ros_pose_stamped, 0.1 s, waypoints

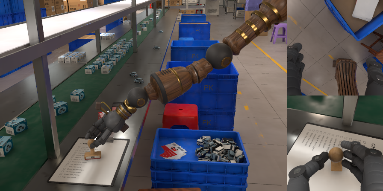R 765 -556 70, 67 -31 -67, -42 -91 0, 27, tips 0 -21 144, 23 20 146, 0 24 147, -23 20 146. L 699 237 236, 0 0 -100, 0 -100 0, 126, tips 0 76 145, 23 -74 147, 0 -74 147, -23 -74 147. Camera 1193 336 602, -56 -75 -34, -80 60 -2
right_pose: {position: {x: 0.7654, y: -0.5558, z: 0.0701}, orientation: {x: 0.894, y: -0.197, z: 0.393, w: 0.089}}
right_gripper: {position: 0.0275}
right_thumb: {thumb_x: 0.0000, thumb_y: -0.0214, thumb_z: 0.1442}
right_index: {index_x: 0.0230, index_y: 0.0200, index_z: 0.1458}
right_middle: {middle_x: 0.0000, middle_y: 0.0237, middle_z: 0.1468}
right_ring: {ring_x: -0.0230, ring_y: 0.0200, ring_z: 0.1458}
left_pose: {position: {x: 0.6992, y: 0.2366, z: 0.2361}, orientation: {x: -1.000, y: 0.000, z: 0.000, w: 0.000}}
left_gripper: {position: 0.1261}
left_thumb: {thumb_x: 0.0000, thumb_y: 0.0758, thumb_z: 0.1449}
left_index: {index_x: 0.0230, index_y: -0.0741, index_z: 0.1465}
left_middle: {middle_x: 0.0000, middle_y: -0.0741, middle_z: 0.1465}
left_ring: {ring_x: -0.0230, ring_y: -0.0741, ring_z: 0.1465}

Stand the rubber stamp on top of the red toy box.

right_pose: {position: {x: 0.7657, y: -0.5558, z: 0.0765}, orientation: {x: 0.894, y: -0.197, z: 0.393, w: 0.089}}
right_gripper: {position: 0.0133}
right_thumb: {thumb_x: 0.0000, thumb_y: -0.0180, thumb_z: 0.1430}
right_index: {index_x: 0.0230, index_y: 0.0192, index_z: 0.1456}
right_middle: {middle_x: 0.0000, middle_y: 0.0188, middle_z: 0.1458}
right_ring: {ring_x: -0.0230, ring_y: 0.0192, ring_z: 0.1456}
left_pose: {position: {x: 0.6990, y: 0.2366, z: 0.2362}, orientation: {x: -1.000, y: 0.000, z: 0.000, w: 0.000}}
